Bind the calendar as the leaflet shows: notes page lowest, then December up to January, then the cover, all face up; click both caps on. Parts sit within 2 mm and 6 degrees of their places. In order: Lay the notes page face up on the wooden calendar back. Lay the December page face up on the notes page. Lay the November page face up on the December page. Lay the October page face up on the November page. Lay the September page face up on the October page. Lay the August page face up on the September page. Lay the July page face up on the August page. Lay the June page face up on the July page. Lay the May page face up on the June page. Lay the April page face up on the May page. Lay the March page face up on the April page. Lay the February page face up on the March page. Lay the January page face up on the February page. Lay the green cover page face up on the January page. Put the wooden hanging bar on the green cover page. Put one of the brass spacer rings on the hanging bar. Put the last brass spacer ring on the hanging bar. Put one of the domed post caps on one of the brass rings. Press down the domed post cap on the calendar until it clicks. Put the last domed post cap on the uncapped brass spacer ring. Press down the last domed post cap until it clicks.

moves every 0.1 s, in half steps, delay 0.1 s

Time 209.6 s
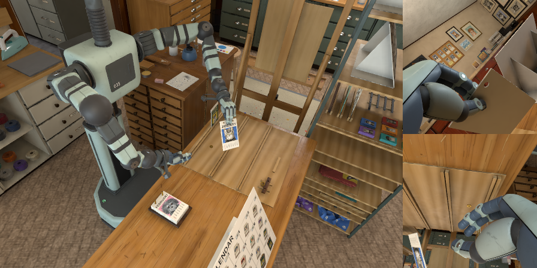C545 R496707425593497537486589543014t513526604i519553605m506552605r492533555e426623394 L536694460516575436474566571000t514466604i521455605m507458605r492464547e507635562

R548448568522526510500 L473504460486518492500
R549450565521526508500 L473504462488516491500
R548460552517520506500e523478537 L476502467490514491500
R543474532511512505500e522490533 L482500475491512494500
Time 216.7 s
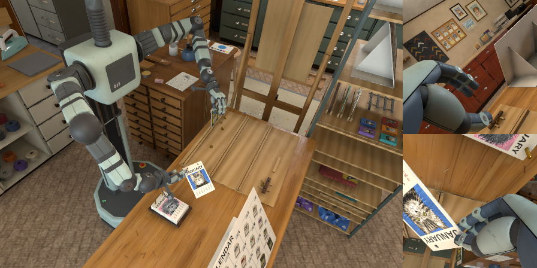C545 R489717406580501560477593529000t513534604i521543605m504543606r492532549e417636384 L526695481512581443452555569033t513483604i520438605m505438605r492466556e493637585

R440544430478476482500 L497514574514480516500
R442542431478476482500 L495522575514480516500e430566548
R442542429480476482500 L496530578514480518500
R442542429480476482500 L498536578514480518500
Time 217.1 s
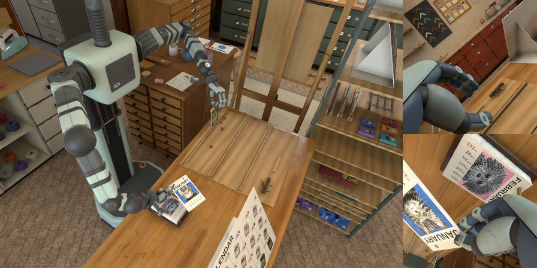C545 R477727391568502573487599510000t513534604i521543605m504543606r492532549e411648381 L526698496509588453436542565033t513483604i520438605m505438605r492466556e477650598

R443544431477476484500 L498536578512482516500
R446546436477476484500 L498534578514482516500
R453546444481480485500 L498534578514480516500
R466542462490490491500 L500534579512480516500
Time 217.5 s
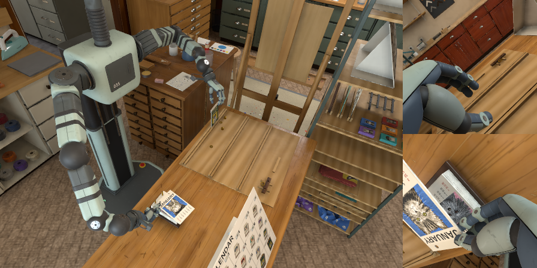C545 R465737377554507584499600492000t513534604i521543605m504543606r492532549e403666382 L525706513504592462423527558033t513483604i520438605m505438605r492466556e465658603

R483532485 L501538577512482516500
R498516499 L500542564511486513500
R501506502498500499500 L500548548508488508500
L498544524505494503500
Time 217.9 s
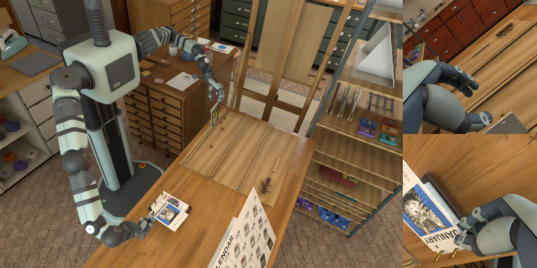C545 R460744372550509586503599488000t513534604i521543605m504543606r492532549e400677386 L525714529498595470414513549033t513483604i520438605m505438605r492466556e458660605

L498532508
L498516501
hold
hold
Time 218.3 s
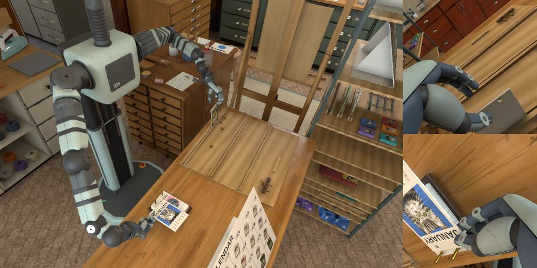C545 R461744372550509586503599487000t513534604i521543605m504543606r492532549e400677386 L525722532497596473412511547033t513483604i520438605m505438605r492466556e458660605

hold
hold
L498500499
R499498504
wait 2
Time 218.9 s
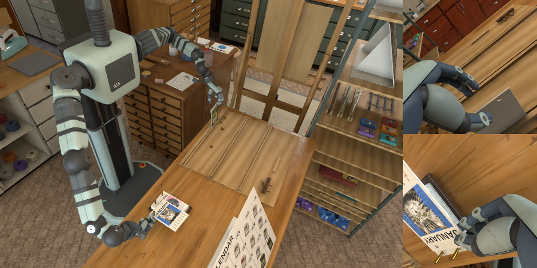C545 R461744372550509586503599487000t513534604i521543605m504543606r492532549e400677386 L525722532497596472412511547033t513483604i520438605m505438605r492466556e458660605

hold
R499494512499498504500e504496499 L500516500t500497500i500503500m500503500
R500490525498496508500 L502532501t500496500i500505500m500505500
R501488535499494512500 L502536501t500496500m500505500e515508491
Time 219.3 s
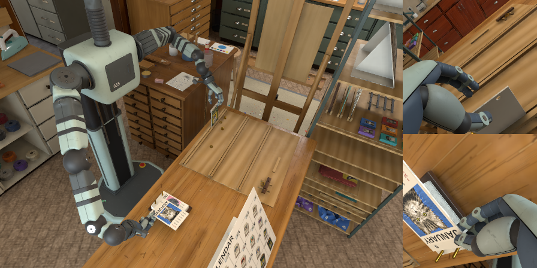C545 R461744374549511586501599487000t513534604i521543605m504543606r492532549e401676386 L526724532497596473412511547030t513482604i520439605m505440605r492466556e458660605

R498488541498492514500 L502528501t500496500i500505500m500505500e512508493
R495492544 L500514500500500500500t500497500i500504500m500505500e509502496
R493496544 Lt500497500i500505500m500505500e507498498
R491498535501498502500e531462500 Lt500496500i500505500m500505500
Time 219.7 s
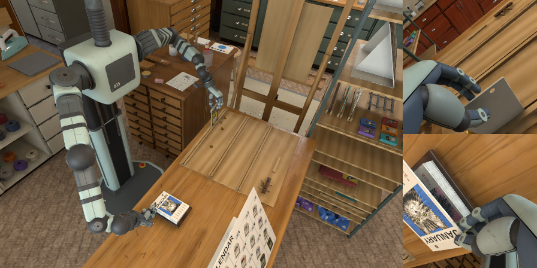C545 R461742382545515588495599486000t513534604i521543605m504543606r492532549e406670384 L526729532497596473412511547019t513478604i520445605m505446605r492466556e460661604

R492500523 Li500505500m500505500
R493502511500500500500 Lt500496500i500505500m500505500
R495504503 Lt500496500i500505500m500505500
R498504501 Lt500496500i500505500m500505500
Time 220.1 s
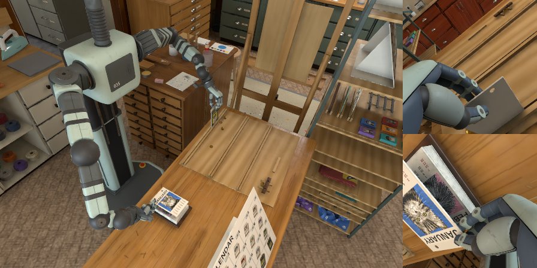C545 R460743386544515588494599486000t513534604i521543605m504543606r492532549e410664384 L526729532497596473412511547009t513473604i520451605m505452605r492466556e460661604

R498504501 Lt500496500i500505500m500505500
R498504501 Lt500496500i500505500m500504500
R498506501 L498500501t500496500m500501500
R498508501
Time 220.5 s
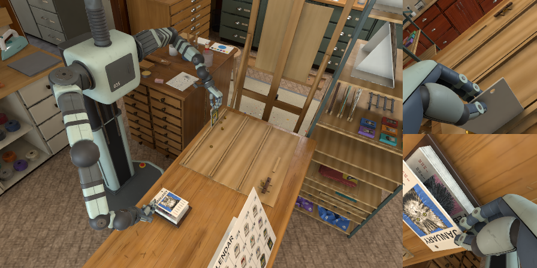C545 R460744386544515588494599486000t513534604i521543605m504543606r492532549e410665384 L526729532497596472412511547000t513469605i521456606m506457606r492466556e460661604

R498510501 Lt500495498i499504498m499504497r500500499
R496510501 Lt501490496i498506497m499508496r500500498
R498508499 Lt501485494i497508497m499509496r500500497
Li497508497
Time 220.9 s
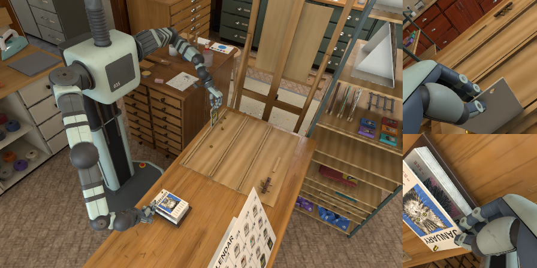C545 R460746386544515588494599486000t513534604i521543605m504543606r492532549e409668385 L526729532497596472412511547000t513468604i520458605m505458605r492466554e460661604

R498500501 Lr500500498
Lr500500498
Lr500500498
Lr500500498
